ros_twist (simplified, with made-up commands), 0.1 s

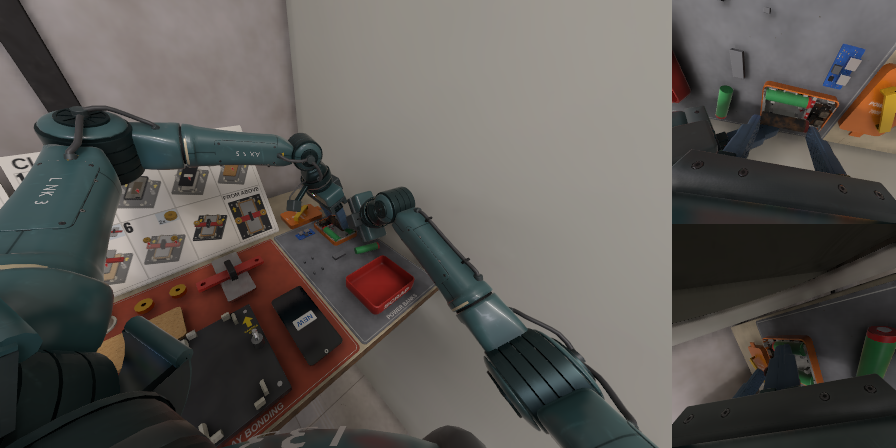R 583 218 34, 44 59 -68, -40 -55 -74, 0. L 560 252 59, 34 -18 -92, 47 88 0, 64. Base. Head 25 36. Camera 108 37 395, 74 35 -58, 43 -90 0

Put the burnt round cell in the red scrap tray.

right_twist: {linear: {x: -0.013, y: -0.016, z: 0.040}, angular: {x: 0.00, y: 0.00, z: 0.00}}
right_gripper: {position: 0.000}
left_twist: {linear: {x: 0.000, y: 0.000, z: 0.000}, angular: {x: 0.00, y: 0.00, z: 0.00}}
left_gripper: {position: 0.052}
cmd_vel: {linear: {x: 0.000, y: 0.000}, angular: {z: 0.00}}
head: {pan: 0.00, tilt: 0.00}
